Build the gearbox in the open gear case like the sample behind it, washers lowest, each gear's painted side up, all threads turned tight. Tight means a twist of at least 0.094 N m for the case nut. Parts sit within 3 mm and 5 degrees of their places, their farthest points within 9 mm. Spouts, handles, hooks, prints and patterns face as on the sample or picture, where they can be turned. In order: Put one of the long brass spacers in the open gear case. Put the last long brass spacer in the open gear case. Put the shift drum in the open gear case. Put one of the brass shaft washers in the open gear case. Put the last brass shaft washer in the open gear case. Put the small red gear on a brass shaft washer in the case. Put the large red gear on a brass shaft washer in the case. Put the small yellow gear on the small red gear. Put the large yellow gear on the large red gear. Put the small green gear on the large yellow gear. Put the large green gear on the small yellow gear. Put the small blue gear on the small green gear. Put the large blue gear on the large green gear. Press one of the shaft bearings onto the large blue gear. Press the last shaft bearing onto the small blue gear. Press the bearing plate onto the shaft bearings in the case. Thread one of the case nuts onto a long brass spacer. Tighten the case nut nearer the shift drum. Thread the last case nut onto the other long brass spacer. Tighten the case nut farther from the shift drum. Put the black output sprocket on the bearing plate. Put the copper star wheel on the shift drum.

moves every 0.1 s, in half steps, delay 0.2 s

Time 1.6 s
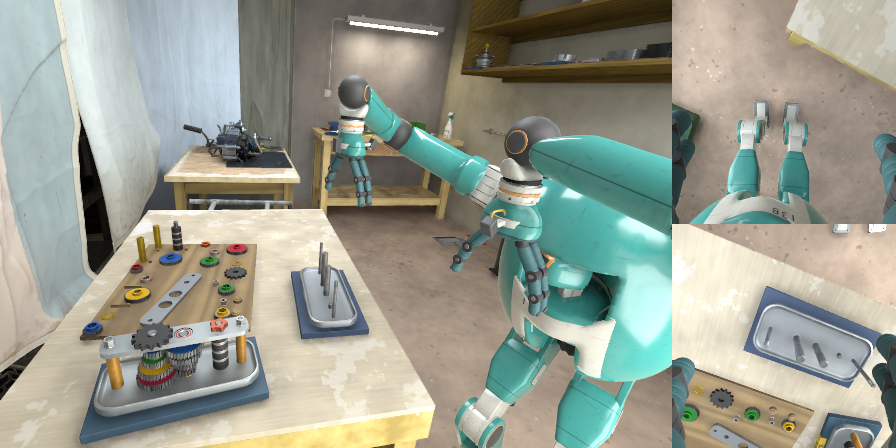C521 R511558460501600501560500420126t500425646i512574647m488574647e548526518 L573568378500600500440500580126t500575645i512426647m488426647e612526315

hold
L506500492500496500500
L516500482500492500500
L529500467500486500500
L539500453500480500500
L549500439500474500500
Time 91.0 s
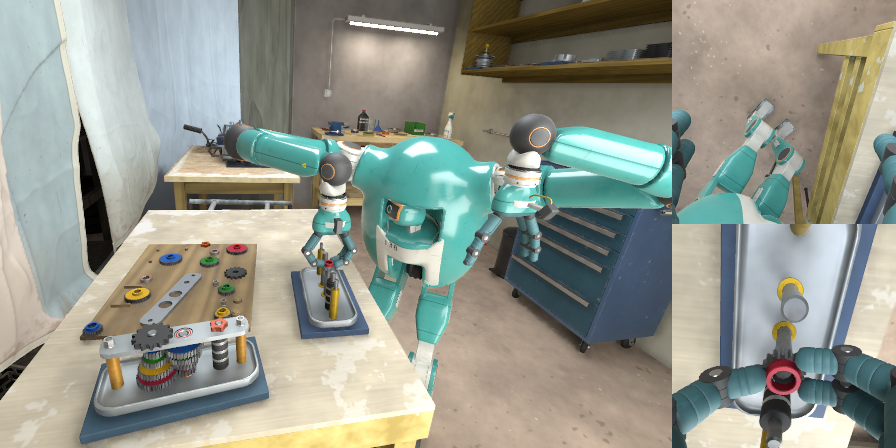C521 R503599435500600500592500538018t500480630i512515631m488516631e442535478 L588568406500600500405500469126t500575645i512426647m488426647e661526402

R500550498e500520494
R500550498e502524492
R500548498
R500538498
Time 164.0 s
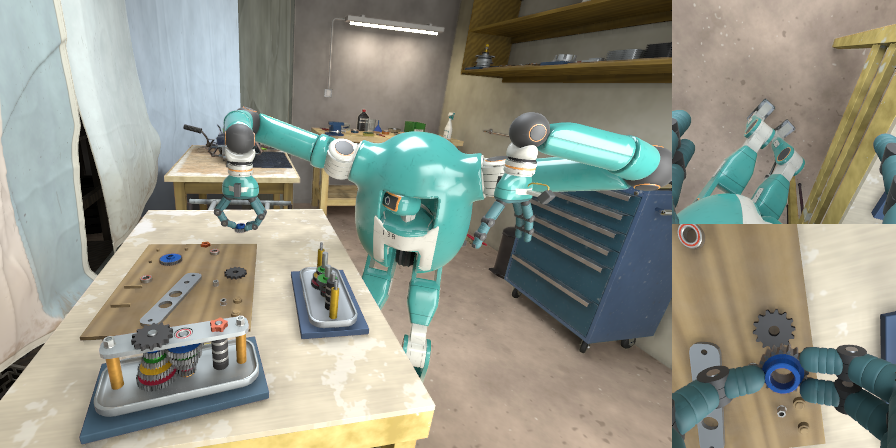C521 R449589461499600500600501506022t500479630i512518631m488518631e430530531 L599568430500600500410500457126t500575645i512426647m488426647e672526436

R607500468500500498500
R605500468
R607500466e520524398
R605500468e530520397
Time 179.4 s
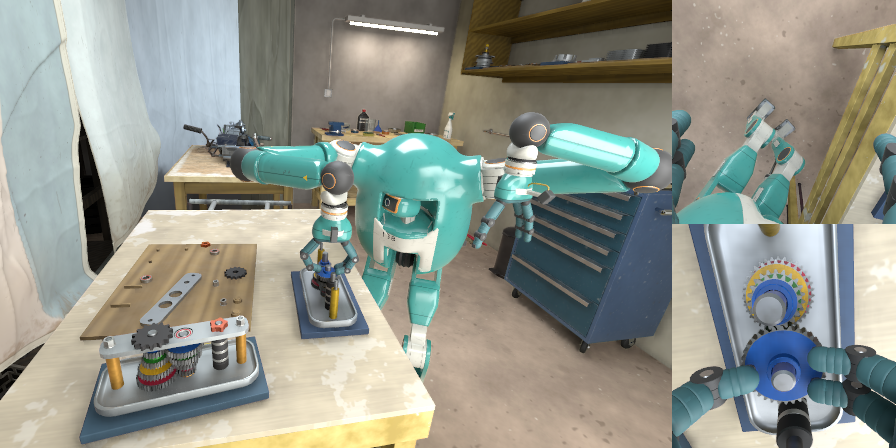C521 R503601434498600505599502513031t500475630i512523631m488523630e446548477 L599568430500600500410500457126t500575645i512426647m488426647e672527436

R500490500
R498470500
R492452504
R482440512
R463450523
R443476537
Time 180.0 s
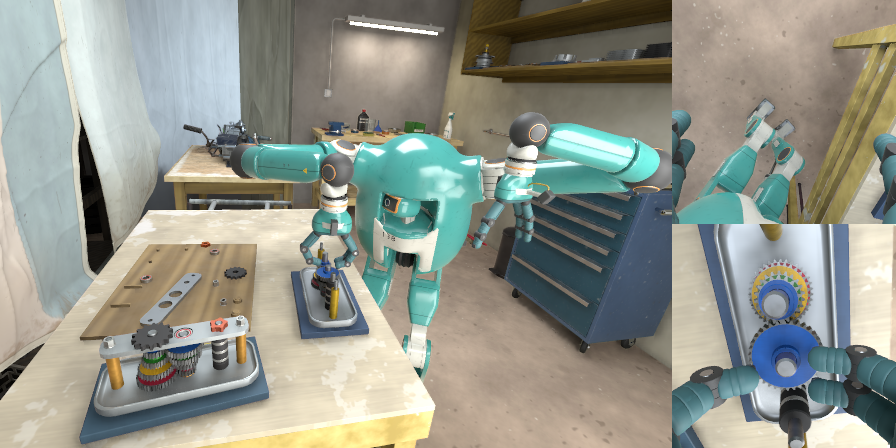C521 R502594435498600505599502513031t500475630i512523631m488523630e445544479 L599568430500600500410500457126t500575645i512426647m488426647e672527436

R427504546e450486579
R417520552498498500500
R413530554
R413532554
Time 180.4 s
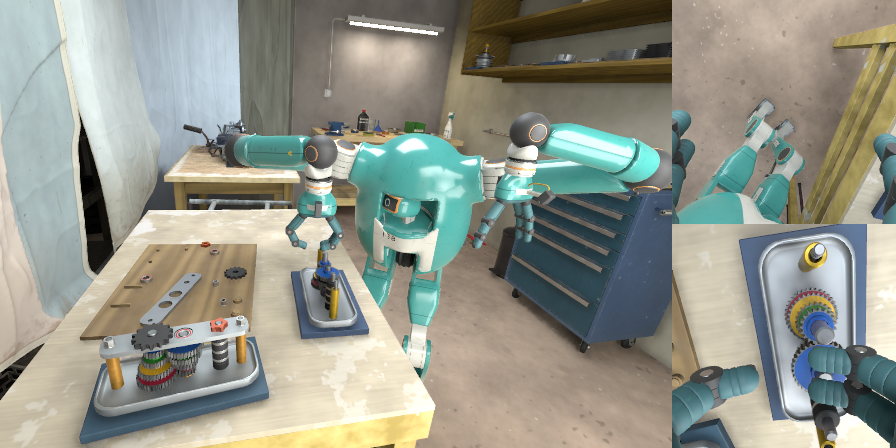C521 R489590443498600504599502513031t500475630i512523631m488523630e435540495 L599568430500600500410500457126t500575645i512426647m488426647e672527436

R413532554500500500500
R413532554498498500500
R411532556
R411532556
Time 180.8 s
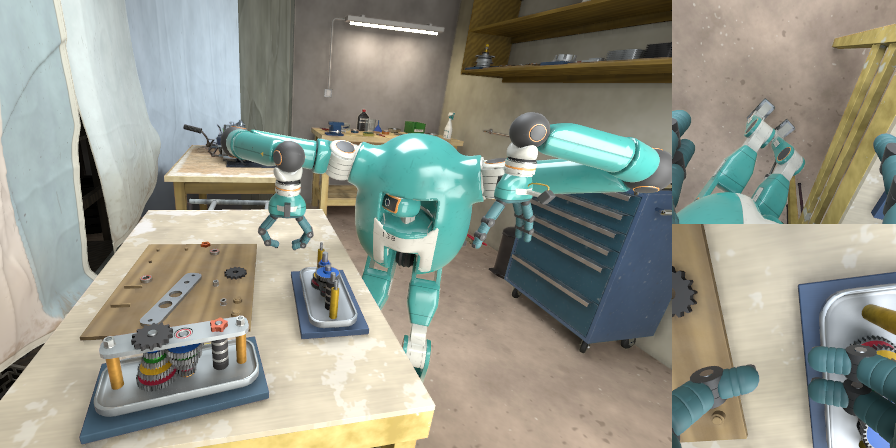C521 R470597455498600503599501514031t500475630i512523631m488523630e429538518 L599568430500600500410500457126t500575645i512426647m488426647e672527436

R413532554500500498500
R413532554
R411532554498498500500
R413532554
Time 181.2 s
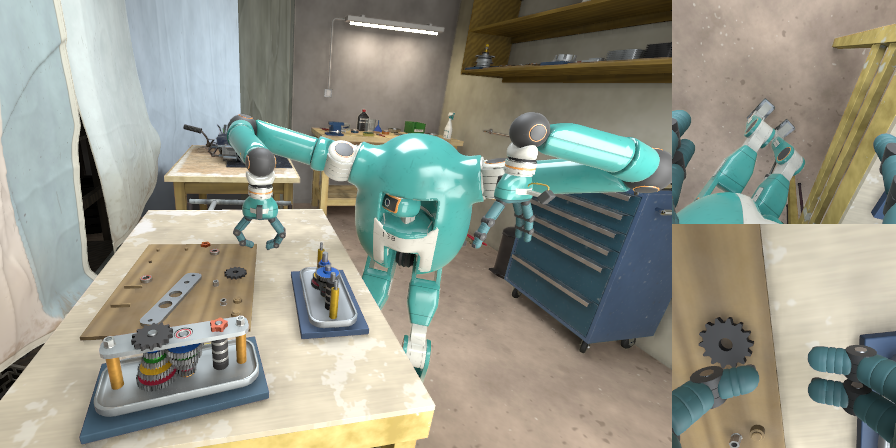C521 R451604467499600502599500514031t500475630i512523631m488523630e430530538 L599568430500600500410500457126t500575645i512426647m488426647e672527436

R413532554498498500500
R413532554
R419530550e513484530
R429526544498500500500e507494522
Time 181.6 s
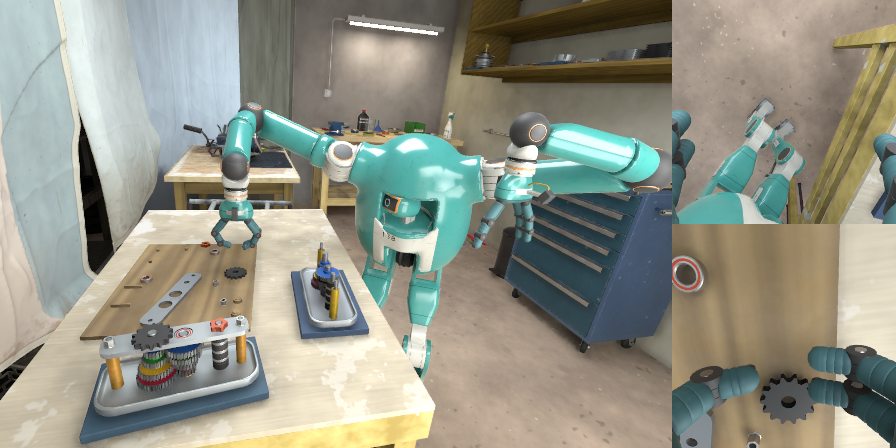C521 R433611479500600501599500516031t500475630i512523631m488523630e435522548 L599568430500600500410500457126t500575645i512426647m488426647e672527436

R443520535
R457514525
R476510515
R490504508
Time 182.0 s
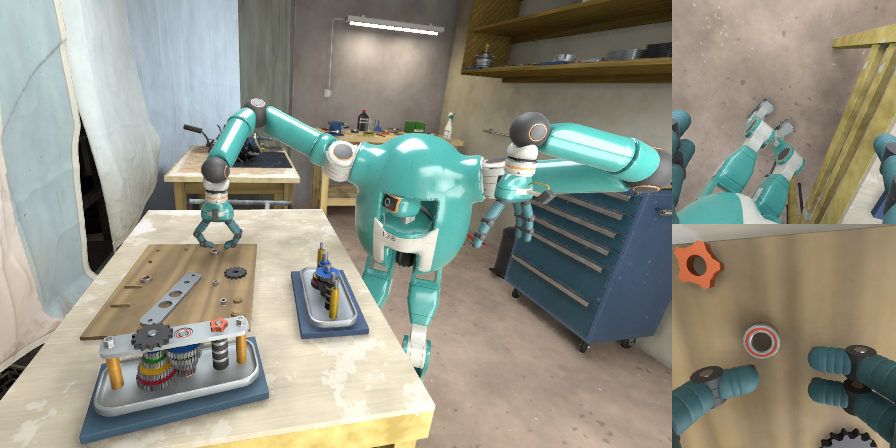C521 R419616488500600500599500516031t500475630i512523631m488523630e436521551 L599568430500600500410500457126t500575645i512426647m488426647e672527436

hold
hold
hold
R500510498
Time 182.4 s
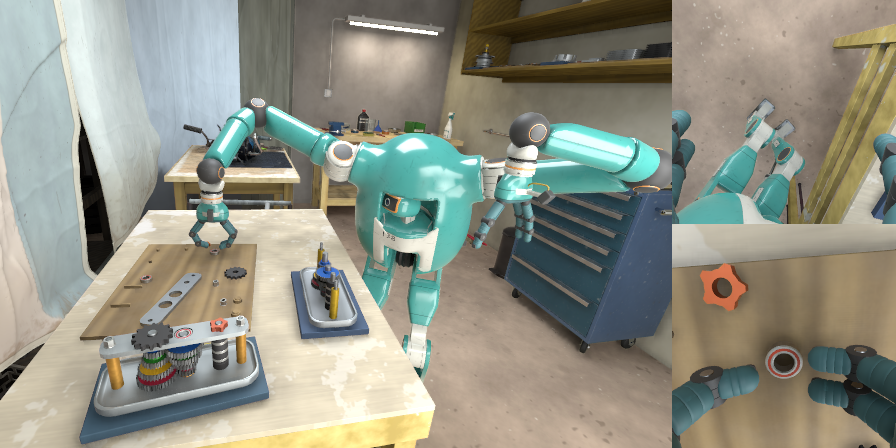C521 R416617489500600500599500516031t500475630i512523631m488523630e436521551 L599568430500600500410500457126t500575645i512426647m488426647e672527436

R502520498
R502520498
R500514498
R500508498
R500504500
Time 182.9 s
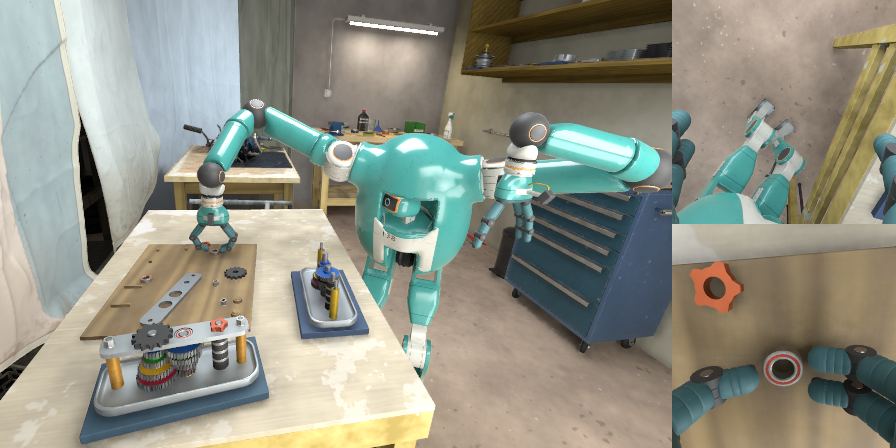C521 R417620489500600500599500516031t500475630i512523631m488523630e435522550 L599568430500600500410500457126t500575645i512426647m488426647e672527436

hold
hold
Rt500506499i500495499m500496500
Ri500494499m500495500
Rt500505500m500495500
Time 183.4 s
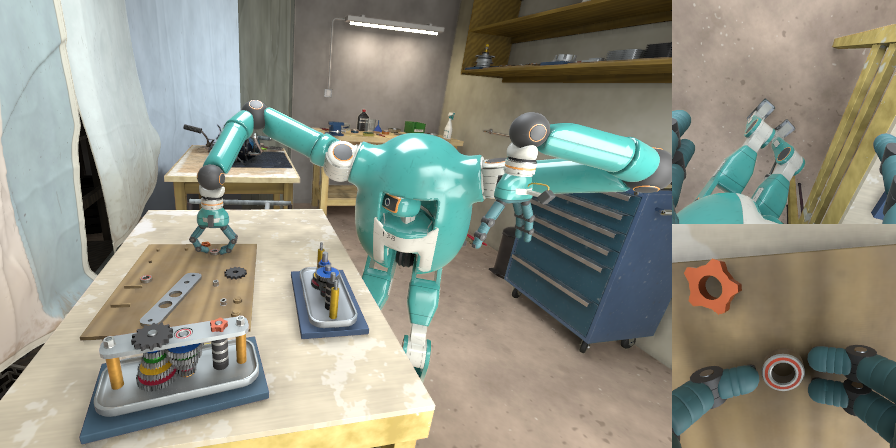C521 R417621489500600500599500516030t500475630i512523631m488523630e435523550 L599568430500600500410500457126t500575645i512426647m488426647e672527436

Rt500503500i500495500m500495500
Rt500497500i500501500m500495500
Rt500498500i500499500m500499500
Rt500504498i500496498m500497498
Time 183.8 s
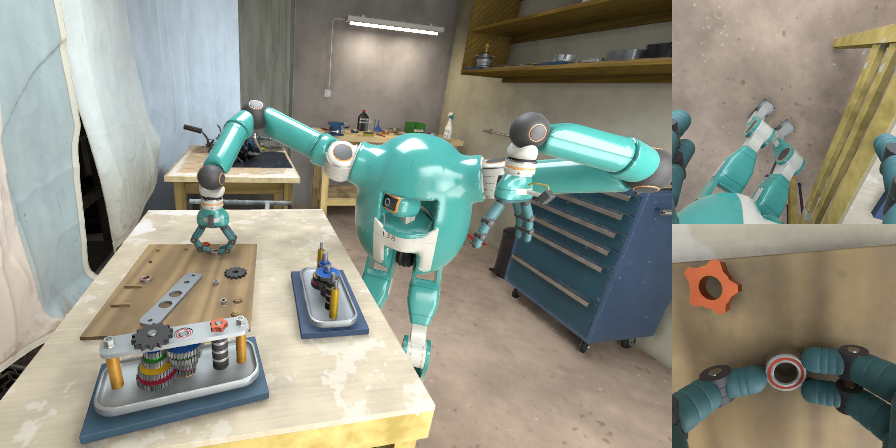C521 R417621489500600500599500516020t500480630i512518631m488517631e435523550 L599568430500600500410500457126t500575645i512426647m488426647e672527436

Rt500509496i500493497m500495497
R500498500t500505497i500496498m500497498
R502490498t500506497i500494497m500496498
R506478496t500507497i500493497m500495498
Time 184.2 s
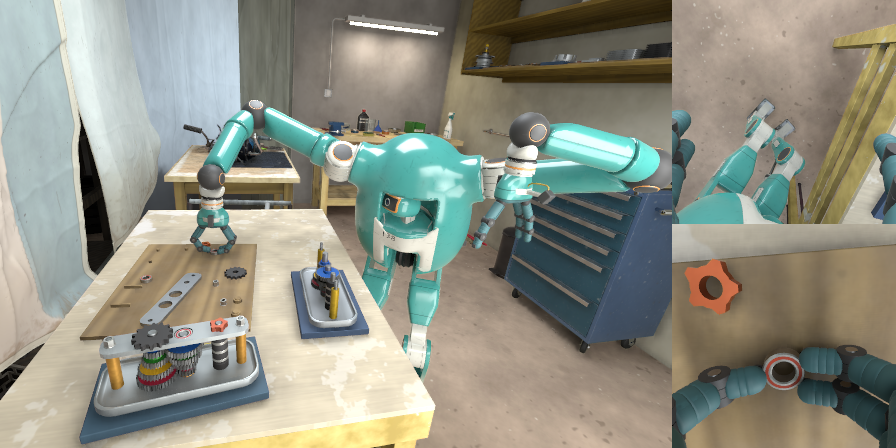C521 R417621489500600500599500516020t500480629i512518631m488516630e435523550 L599568430500600500410500457126t500575645i512426647m488426647e672527436

R518464488500498500500t500507496m500494497
R534456479t500509496i500491496m500493497
R557460465
R573466456
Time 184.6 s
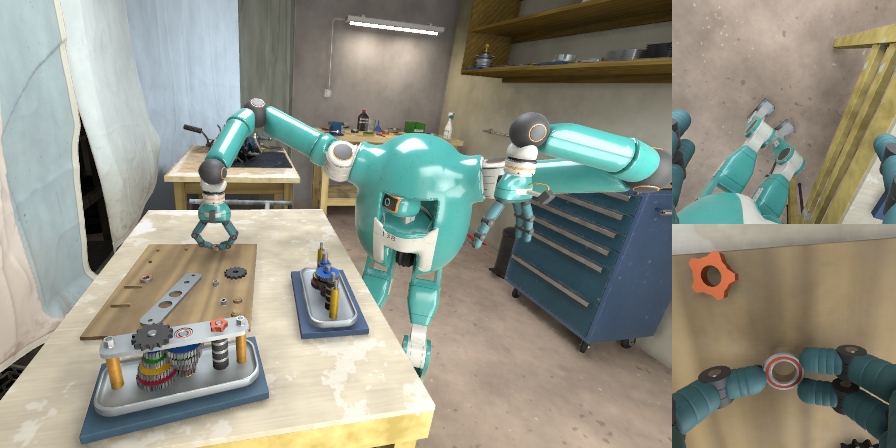C521 R421614486500600500599500517019t500480629i512518631m488516630e436521551 L599568430500600500410500457126t500575645i512426647m488426647e672527436

R583472448
R587474446500498498500
R587476446
R587476446
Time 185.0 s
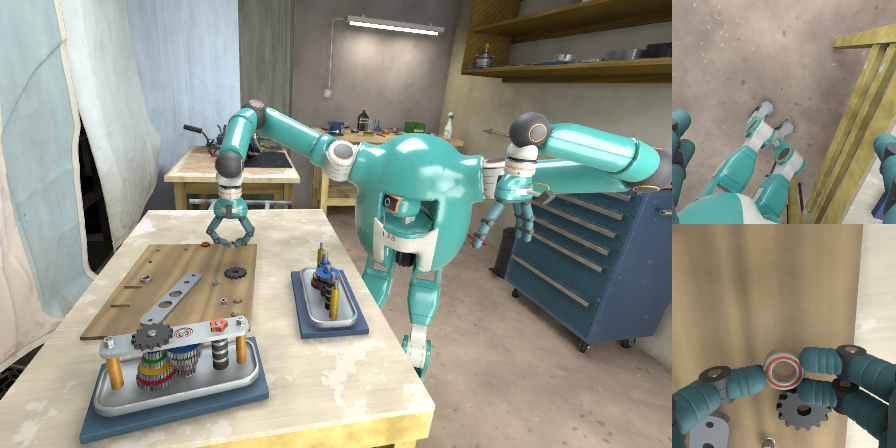C521 R437608476500600500599500517019t500480629i512518631m488516630e433524546 L599568430500600500410500457126t500575645i512426647m488426647e672527436

R587476446
R587476446500498500500
R589476446
R587476446e496536408
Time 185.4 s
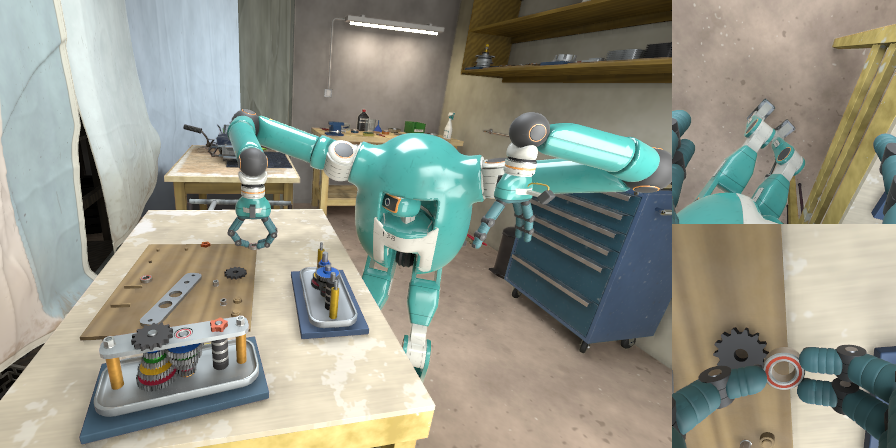C521 R456602464500600500598500518019t500480629i512518631m488516630e429532533 L599568430500600500410500457126t500575645i512426647m488426647e672527436

R587476446
R587476446500498500500
R587476446
R587476446
